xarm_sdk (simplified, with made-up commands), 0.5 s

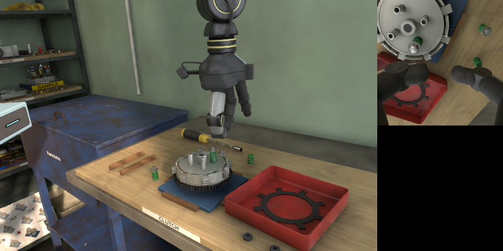R 754 33 139, 0 0 -100, 31 95 0, 26, tips 0 -26 157, 30 125 157, 0 23 160, -30 123 158. Camera 723 -590 371, -7 94 -32, 100 5 -7
arm.set_servo_cartesian([754.3, 33.0, 138.5, 179.8, -0.1, 162.2])
arm.set_gripper_position(143)
arm.move_thumb(0.0, -25.6, 157.5)
arm.move_index(30.3, 124.7, 157.0)
arm.move_middle(0.0, 23.4, 160.1)
arm.move_ring(-30.3, 123.3, 158.3)

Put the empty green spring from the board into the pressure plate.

arm.set_servo_cartesian([802.4, 81.4, 107.8, 180.1, 0.3, 121.0])
arm.set_gripper_position(145)
arm.move_thumb(0.0, -25.9, 157.6)
arm.move_index(30.3, 124.1, 157.4)
arm.move_middle(0.0, 23.5, 160.0)
arm.move_ring(-30.3, 124.2, 157.5)
